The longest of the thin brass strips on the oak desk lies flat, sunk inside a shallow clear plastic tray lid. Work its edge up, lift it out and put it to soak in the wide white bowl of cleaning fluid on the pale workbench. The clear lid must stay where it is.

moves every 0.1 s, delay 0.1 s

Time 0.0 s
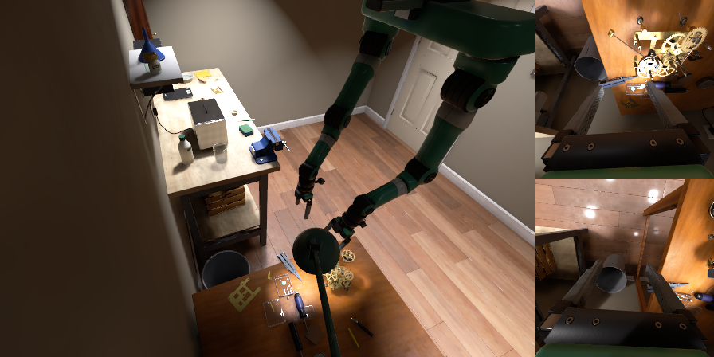C544 R542739441500600500536500407080e569635474 L561738392455588483536500407080e639657422

hold
R499500500
R495501501499500502500
R487502502498500504500
R476503503496500507500
R464503506494499511500
R452503508493499515500
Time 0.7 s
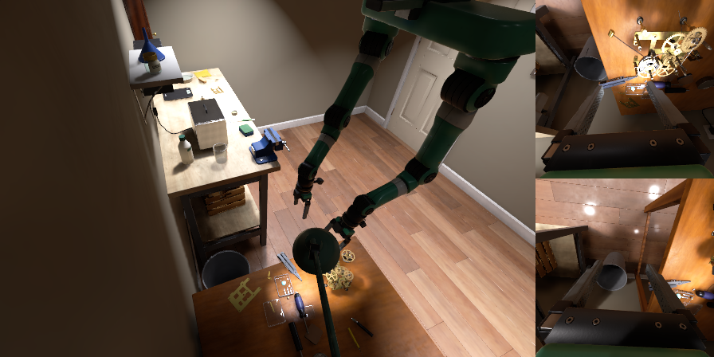C544 R539740441497600498536499407080e569636475 L561738392455588483536500407080e639657422

R441501512492499519500
R432499516491498522500
R424494521490497526500
R419488527491496530500
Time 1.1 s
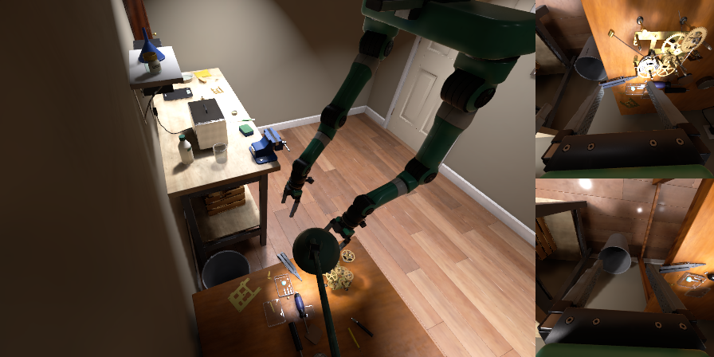C544 R522740444479597490537498407080e566638480 L561738392455588483536500407080e639657422

R417481533492495534500
R417472540493493537500
R421464546494492540500
R428455552497491542500
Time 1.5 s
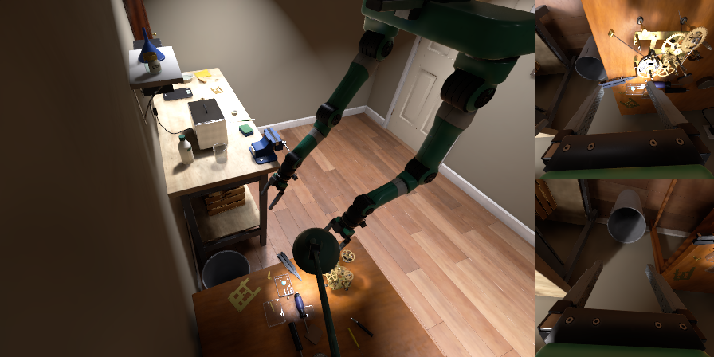C544 R496736453450584479542503409080e564641490 L561738392455588483536500407080e639657422

R439447556499490544500
R453439558502489545500
R469434559505488546500
R486430557508487547500
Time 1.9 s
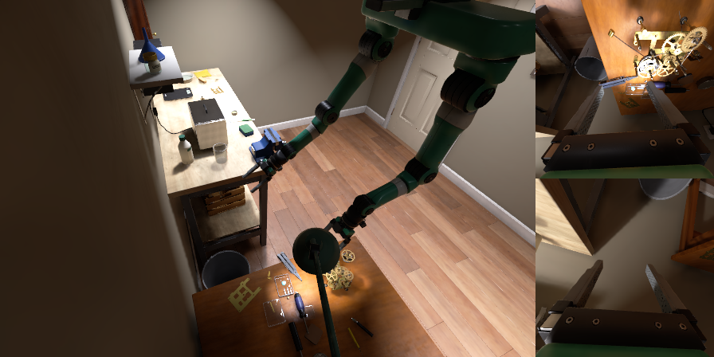C544 R475721470421553470547520414080e566646502 L561738392455588483536500407080e639657422

R501426552513484549500
R512419543522480552500
R515417530537475556500
R515423518552473557500
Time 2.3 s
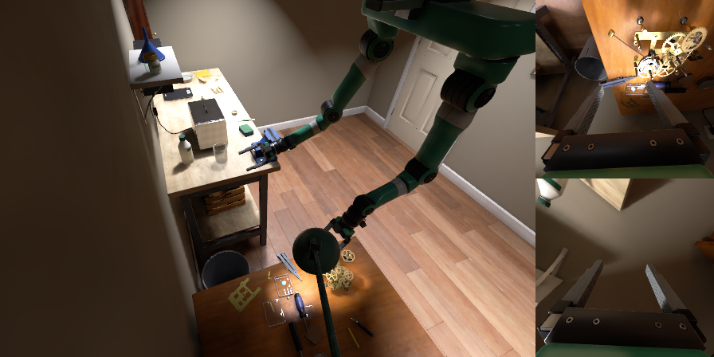C544 R472699486410513459541553426080e574651514 L561738392455588483536500407080e639657422

R512438512562474555500
R512458514567475551500
R513479522569477545500
R515497532568478539500
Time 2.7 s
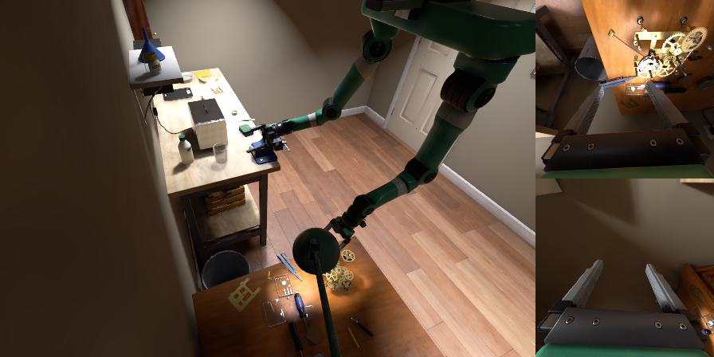C544 R476677492424495435508598483080e575651521 L561738392455588483536500407080e639657422

R517511543566479533500
R518520554564480527500
R520525565560481520500
R522527573557482514500
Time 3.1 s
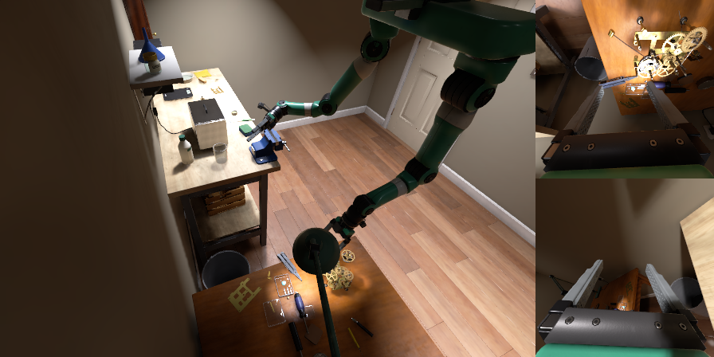C544 R481678503439520424465580549080e573649528 L561738392455588483536500407080e639657422

R525526578552484508500
R527523579547486504500
R529519578542488500500
R529515573536490498500
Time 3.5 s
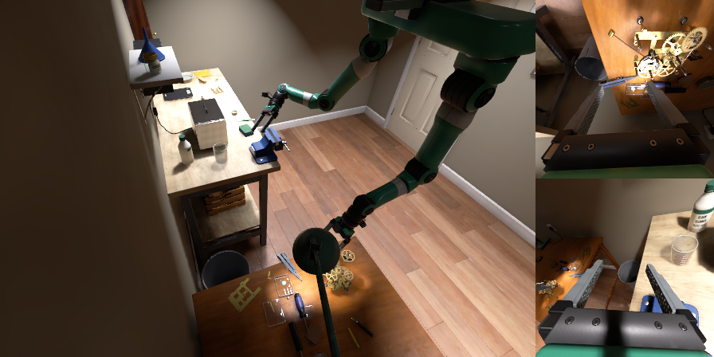C544 R489686526447555436445536576080e572647535 L561738392455588483536500407080e639657422

R528510567531492496500
R527507558525494495500
R524504548520495495500
R519502537515497495500
